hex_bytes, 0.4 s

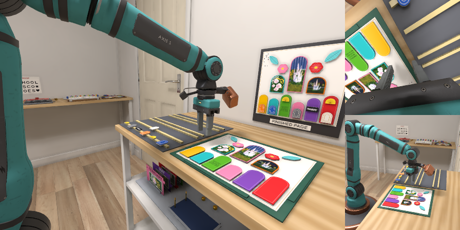R 122 194 584, 0 100 0, -36 1 93, 50. Base. Camera 249, 0 23 97, 100 -1 0

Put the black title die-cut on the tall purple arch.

B3EBA37F78057E06EB8AF800800800
